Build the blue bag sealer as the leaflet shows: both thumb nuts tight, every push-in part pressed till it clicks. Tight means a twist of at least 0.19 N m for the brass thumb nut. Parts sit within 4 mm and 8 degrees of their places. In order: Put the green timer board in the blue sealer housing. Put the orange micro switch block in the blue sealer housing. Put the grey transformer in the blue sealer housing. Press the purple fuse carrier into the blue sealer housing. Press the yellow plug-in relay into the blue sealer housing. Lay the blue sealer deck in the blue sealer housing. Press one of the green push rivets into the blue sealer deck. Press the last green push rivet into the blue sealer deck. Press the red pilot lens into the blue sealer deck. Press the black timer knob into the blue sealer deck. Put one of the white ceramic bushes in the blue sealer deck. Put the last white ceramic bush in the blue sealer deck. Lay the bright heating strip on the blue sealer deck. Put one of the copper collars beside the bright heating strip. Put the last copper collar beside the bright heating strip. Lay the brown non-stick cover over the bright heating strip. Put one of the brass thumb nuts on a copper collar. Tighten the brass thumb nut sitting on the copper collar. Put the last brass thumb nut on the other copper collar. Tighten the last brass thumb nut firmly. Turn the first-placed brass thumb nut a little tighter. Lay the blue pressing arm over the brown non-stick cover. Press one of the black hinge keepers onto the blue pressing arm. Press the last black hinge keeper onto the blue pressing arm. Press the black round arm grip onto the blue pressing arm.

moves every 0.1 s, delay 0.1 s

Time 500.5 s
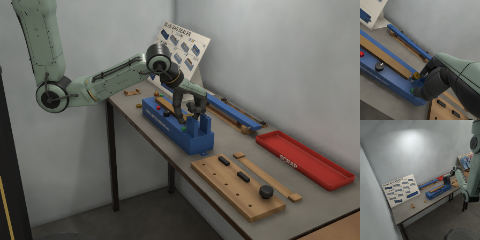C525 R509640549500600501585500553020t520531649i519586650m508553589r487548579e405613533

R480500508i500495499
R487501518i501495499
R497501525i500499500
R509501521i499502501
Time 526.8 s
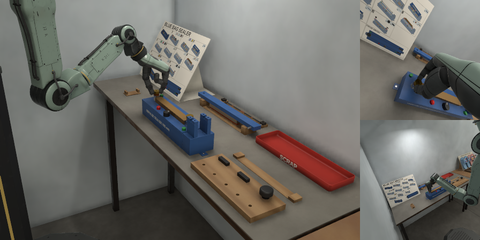C525 R479640612500600501595500531007t519538648i521574650m508554576r487552567e402613534

R500500500499536500500
R501500500499538501500
R501499500500541501500
R501499500499533501500
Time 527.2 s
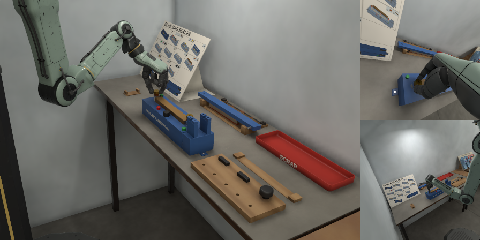C525 R479640612500600501598500481007t519538648i521574650m508554576r487552567e407613543

R501499500499516501500
hold
hold
R501499500500501500500t505521493i503481493
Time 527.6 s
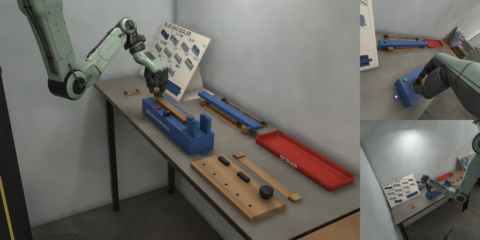C525 R479640612500600501588500452007t518538648i521574650m508554576r487552567e410611551

Rt501507498i501494498
R501500500500502500500t499500500i500501500
R501500500500502501500t500499500
R500500500499502501500i500501500
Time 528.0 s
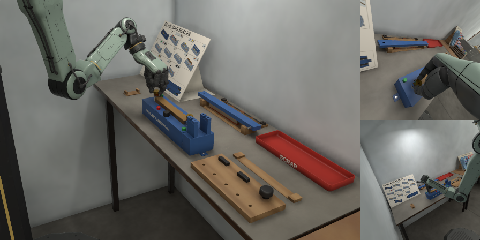C525 R479640612501600501587500451009t517536649i521574650m508554576r487552567e411611551

R500500499499499500500t501500500i500501500
R500500500500482500500t501499500i499503500
R500500499500464500500t501496500i499505500m500499503r500498503
R500500498501459500500t502496499m500498505r500497507
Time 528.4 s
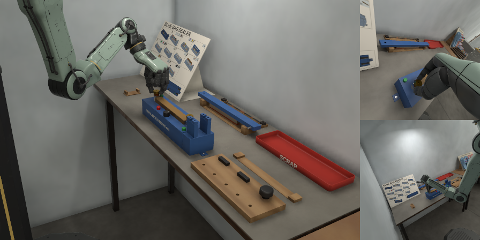C525 R479640612500600500591500459012t518534649i521576650m508554576r487552567e410611550

R499500499501461499500m500499509r500497508
R499500500501463499500t501499500m500500505r500498508
R500500500501465499500t500501500m500500503r500499506
R500500500501467499500t500501501m500500503
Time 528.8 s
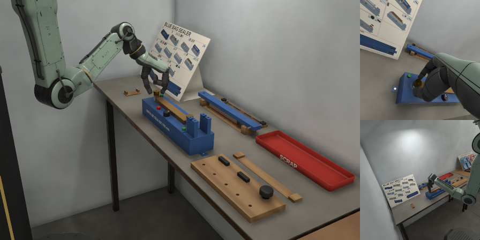C525 R479640612500600500598500518017t519531648i520581650m508553583r487549576e403613537

R500500499501468500500m499501504
R500499499501469500500
R500499500501469500500m500500503
R500500500500469500500m500500502
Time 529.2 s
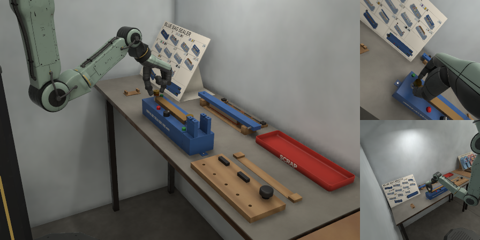C525 R479640611500600500578500563017t519531649i520581650m508553587r487548579e401613533

R500500500500474499500t500504500i500498500m500499502
Rt500507500i501494500
Rt500510500i501491500m500500501
R500500500500502501500t500505500i501490500
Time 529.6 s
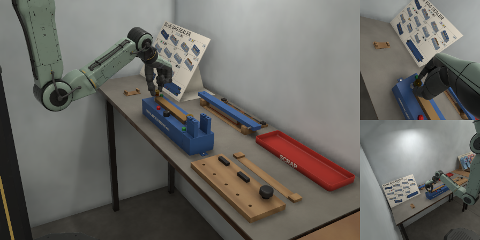C525 R479640612501600500551499586012t519535649i520579650m508552589r487548579e403613535

R500500500500503501500t500503499i500498499
R500501500500503500500t502513496i502488496m500500498r500501498
R500501499500507500500t503524491i504479491m500500496r500500496
R500500499500518500500t503529489i504474490
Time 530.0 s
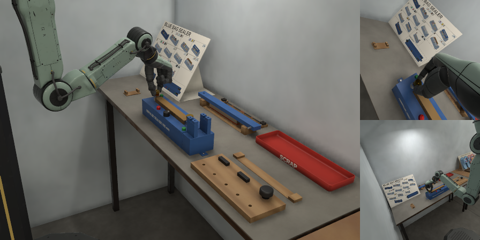C525 R479640612500600500554500584008t519537649i521575650m508553589r487548579e403613535

R500500500500527500500t503527490m500500496r500500497
R500499500500531500500t503527490i504473490m500500496r500500497
R500500500500531500500t504527490i505474490m500500496r500500497
R500500500500531500500m500500496r500500497
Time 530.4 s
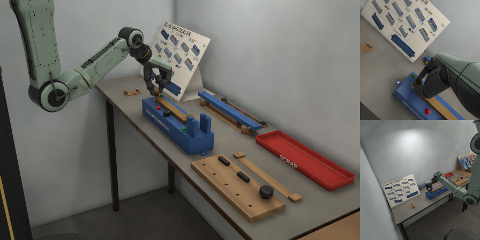C525 R479640612500600501581500559006t519539648i521575650m508553584r487549575e401613533

R500500500500531500500m500500496r500501497
R501500501500533500500
R501500501499535501500t507527490m500500497r500501497
R501500500499537501500m500501497
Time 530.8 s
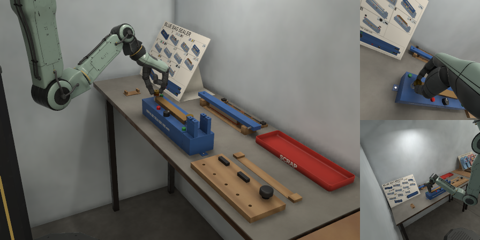C525 R479640611500600501599499514005t516539648i524574650m508553579r487549571e403613536

R501500500499540501500
R501500500499537501500t509528490m500501498r500502498
R501500500499522500500
R501499500
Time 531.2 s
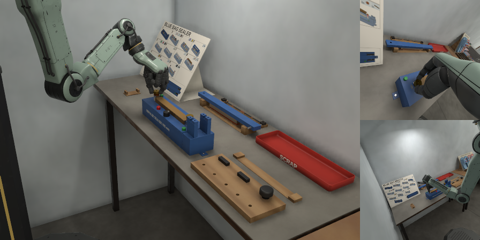C525 R479640612500600501591500458006t516539648i524573650m508554576r487550568e410612549

R501499500500501501500t511529489
hold
R501500500t508519494i501484494
R501500500500501501500t501505499i500496499
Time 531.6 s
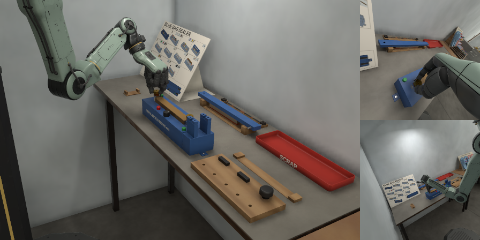C525 R479640612500600501588500452006t516538648i524573650m508554576r487552567e410611551

R501500500500502501500t499500500i500501500
R501500500500502500500t499500500
R500500500500502500500t501500500i500501500
R500500500500502500500t501500500i500501500
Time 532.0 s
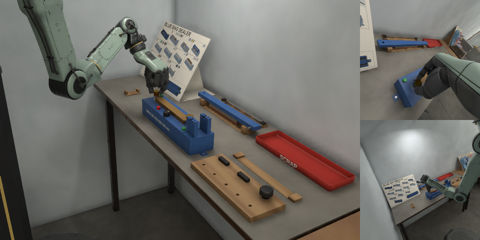C525 R479640612500600501587500450009t514536649i524575650m508554576r487552567e411611552

R500500500500496500500t502497500i500504500
R500501500500478500500t503494499i498506500m500499505r500498504
R500501500500463500500t504495499i497505500m500499507r500499506
R500499499500460500500t503498500i497502500m500500507r500499506
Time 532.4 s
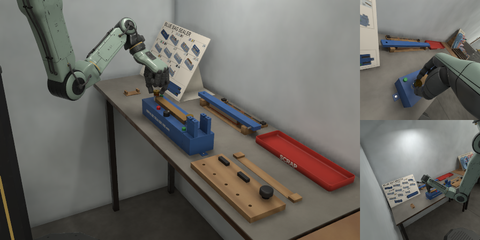C525 R479640612500600500593500462014t516533649i524578650m508554576r487551568e409612549

R500499499501462499500m500500507r500499507
R500500500501464499500m500500503r500499506
R500500500501466500500m500500503r500499505
R500499500501467500500i499500500m500500503r500499503
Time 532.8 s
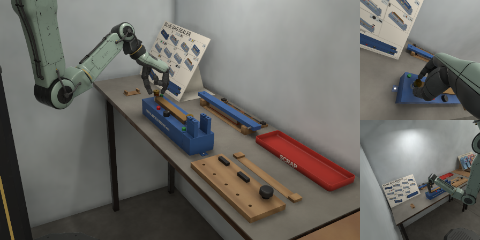C525 R479640612500600500598500520017t519531649i521581650m508553585r487549577e403613537

R500499499501472499500t501503500i500498500m500499504
R500500499501486499500t500506500i500495500
Rt501509500i501491500m500500502
R500500500500502500500t500510500i501490500
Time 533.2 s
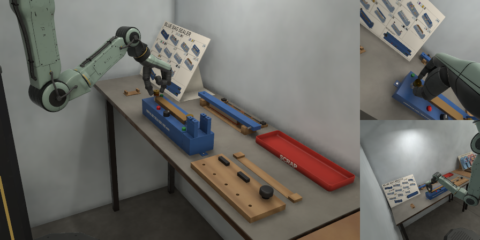C525 R479640611500600500584500555013t519534649i521579650m508552589r487548580e401613533

R500500500500503500500t500505499i500495499m500500499r500500499
R500500500500502500500t501514495i502486495m500500497r500500497
R500501500500506500500t503524490i504477490m500499496r500500496
R500500500500518500500t503526490i504475490m500500496
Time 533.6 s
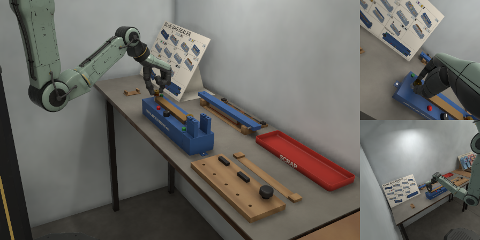C525 R479640612500600500585500552007t519537649i521575650m508552588r487548579e401613533

R500499500500528500500t504528490i505474490m500500496r500500496
R500499500500532500500m500500496
R500500500500535501500t507528490m500500496r500500497
R500500500500537501500m500500496r500501497
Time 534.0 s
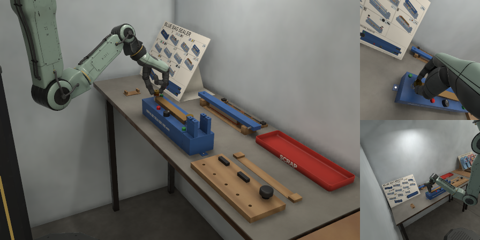C525 R479640612500600501598500518005t515538648i524573650m508552583r487548574e403613536

R500500500499540501500t511527491m500500496r500501497
R500499500499540501500
R500499500499525500500t514527491m500501497r500501497
R500499500499509500500
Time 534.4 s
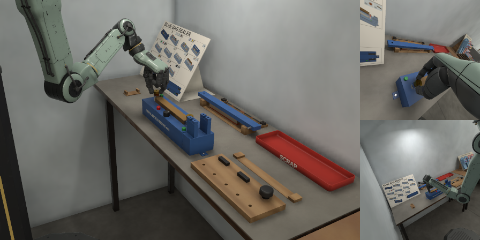C525 R479640612500600501592500460005t512539648i525573650m508552579r487549570e409612549

R500499499t517528490i500476490m500501498r500501498
Rt517528490m500501499r499502499
Rt513522493i501480492r500501499
R500500500500501501500t503508498i502493498r500500501
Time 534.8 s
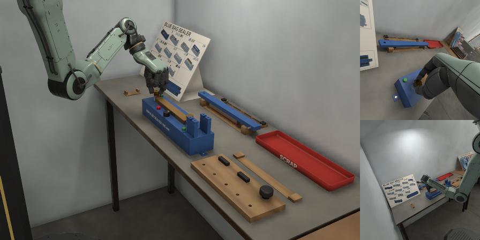C525 R479640612501600501588500453006t514538648i522573650m508554576r487551568e410611551

R500500500500502501500t498501500i502500500m500499501r501499501
R500500500500503500500t498500500i501500500
R500500500500503500500t499500500i501500500
R500500500500503500500t501500500i501501500
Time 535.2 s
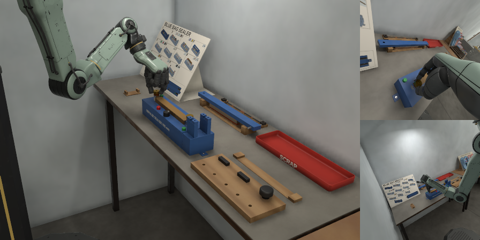C525 R479640612500600501587500451008t512536648i525574650m508553577r487550569e411611552

R500498499t501498499i500503499
R499488499503501497500t503493500i498508500m500500504r500499503
R499479499506501494500t506492500i496508500m500500507r499499506
R498481498506500494500t506495501i496505501m500500507r499499507
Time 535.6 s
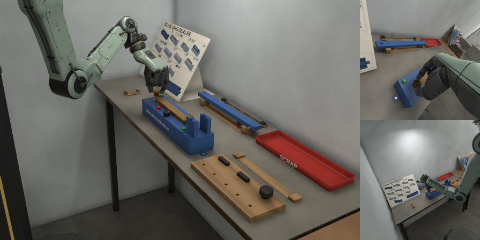C525 R479637612502600503586500448012t513534648i525577650m508553578r487550569e411611552

R499487499505500494500t504499500i497501500m500500507r500499507
R500494500503500496500t502501500m500500506r500499505
Ri499499500m500500503
Rt501501500m499500502r500500502
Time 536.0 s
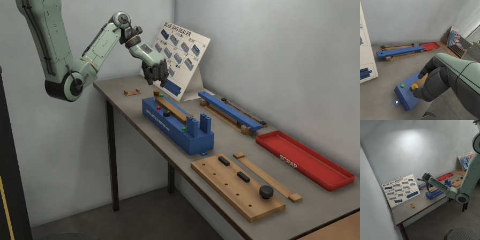C525 R479631611510599510585496448019t518530648i521582650m508553587r487548578e409612549

hold
hold
Rt500496501i500506501m500500506
Rt500483503i500517502m499506527
Rt500469502i503532501m498533552
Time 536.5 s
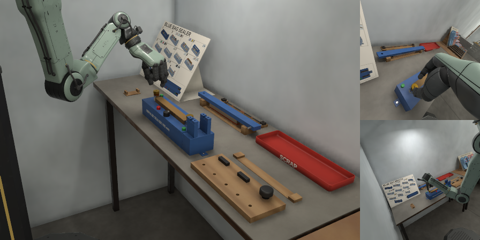C525 R479631612510599510585496448019t519530648i520583651m508552590r487548580e409612549

Rt501465499i507532499m498563553
Rt501472496i507524497m500560533
Ri508513497m502543510
Rm503520500
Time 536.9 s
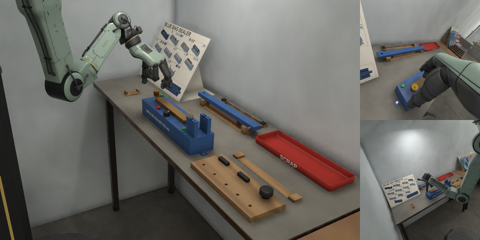C525 R479631612510599510585496448100t520494649i526619651m506606650r487548580e409612549

Ri503504499
R500500500500499500500t500506501i501500500m501499499
R500500500499493500500t500510501i500495500m500493500
R500500499499486500500t500512501i500491500m500489500
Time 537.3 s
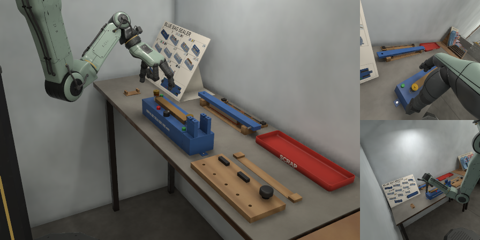C525 R479631612510599510586496449115t520488648i531624650m508625650r487548580e409612548

R500500499499483500500t499511500i500490499m500489500
R500500499499482500500t499511500i500491500m500489500
R500500500499482500500t500511500i500490500m500489500
R500500500498482499500t500511500i500489500m500489500
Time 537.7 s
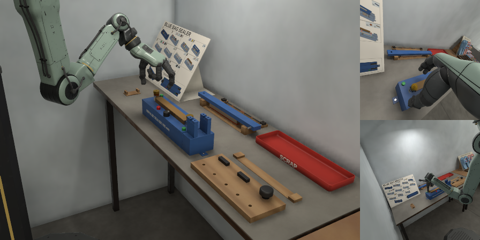C525 R479631611507599510596496471090t519503648i531612650m508611650r487548580e406613543

R499500500498482499500t500512500i500489500m500489500
R500500500499482500500t500511500i500489500m500489500
R500500500499482500500t500510500i500489500m500489500
R500500500499482500500t500509500i500489500m500489500
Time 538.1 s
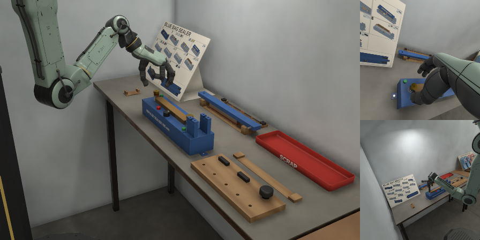C525 R479631611505599509600495499062t519517649i531598650m508598650r487548580e403613537

R500500500499482499500t500509500i500489500m500489500
R500500500499483499500t500509500i500489500m500489500
R500499500499483500500t500508500i500495500m500495500
R500500500499482500500t500502500i500495500m500496500
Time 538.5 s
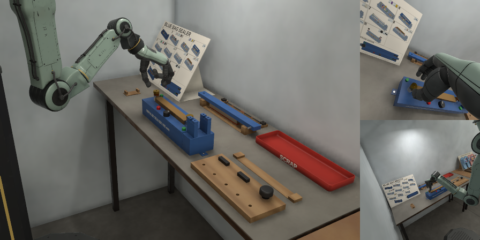C525 R479631611503600508596495526038t519528649i531584650m508584650r487548580e401613534

R500500500499482500500t500502500
R500500500499482500500t501504499i500496499m500496499r500500499
R500500499498483500500t501500500i500499500m500499500r500500501
R501500499498483500500t500502500i500499500m500499500r499500500
